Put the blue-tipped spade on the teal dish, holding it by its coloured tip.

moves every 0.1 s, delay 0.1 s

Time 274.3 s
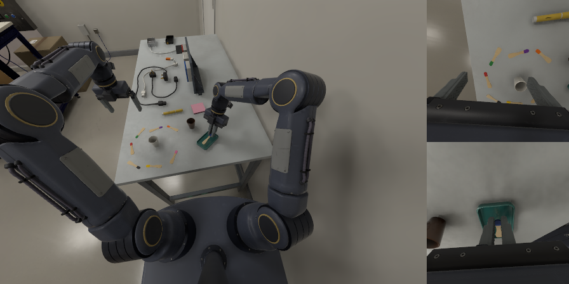C557 R493649353478593471578500438011e545553314 L399612360500600500600500509110e414544283

R500505499
R501502499
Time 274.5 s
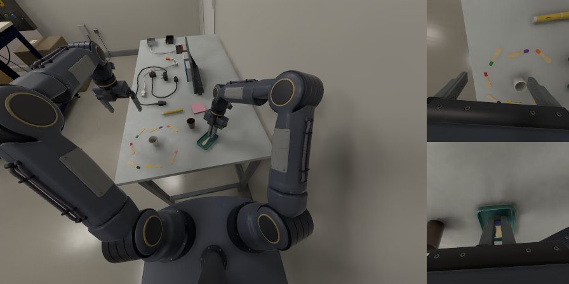C557 R493651353478593471578500438011e545554315 L399612360500600500600500509110e414544283

hold
hold
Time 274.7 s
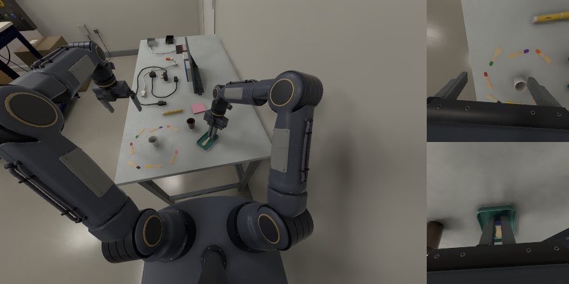C557 R493651353478593471578500438011e544554315 L399612360500600500600500509110e414544283

hold
R500499499500500500514
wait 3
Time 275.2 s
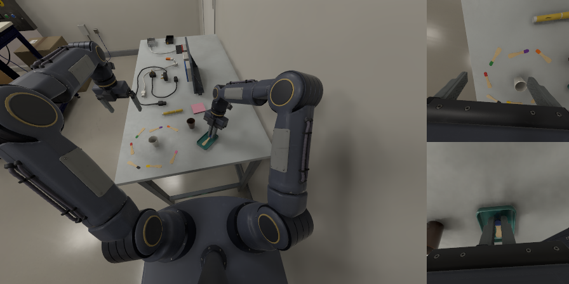C557 R493651353478593471578500438013e544554315 L399612360500600500600500509110e414544283

hold
hold
